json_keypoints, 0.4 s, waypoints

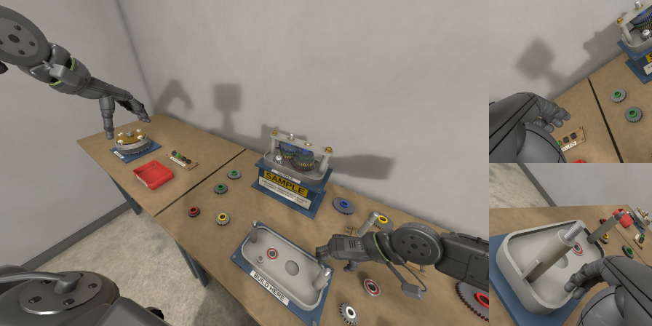R 396 -123 72, 1 1 -100, -4 100 1, 54, tips 12 7 105, 20 73 105, 6 73 105, -9 34 55, -18 33 50. L 364 437 395, 0 0 -100, -100 0 0, 81, tips 13 10 103, 18 -89 104, 3 -90 105, -11 -90 102, -24 -88 86. Base. Camera 132 34 571, 73 31 -62, 39 -92 0
{"right": {"points": [394.8, -123.9, 191.9, 397.4, -160.0, 71.7, 394.4, -86.4, 72.1], "thumb": [12.5, 6.5, 104.8], "index": [20.1, 72.6, 105.3], "middle": [5.7, 73.0, 105.5], "ring": [-8.6, 34.1, 55.2], "little": [-18.3, 32.6, 50.2]}, "left": {"points": [364.0, 437.3, 515.3, 313.5, 436.9, 395.3, 414.1, 436.9, 395.2], "thumb": [12.6, 10.4, 103.3], "index": [17.7, -89.1, 104.2], "middle": [3.4, -89.6, 105.2], "ring": [-10.5, -90.1, 102.1], "little": [-23.6, -87.9, 85.7]}, "base": [0.0, 0.0, 0.000]}

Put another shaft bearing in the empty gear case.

{"right": {"points": [409.6, -251.5, 176.5, 419.8, -286.8, 56.4, 399.9, -215.3, 56.7], "thumb": [12.5, 6.3, 104.8], "index": [20.1, 73.0, 105.3], "middle": [5.7, 73.2, 105.5], "little": [-18.1, 32.6, 50.3]}, "left": {"points": [364.2, 437.1, 515.2, 313.6, 436.8, 395.3, 414.2, 436.7, 395.0]}, "base": [-0.2, 0.0, 0.000]}
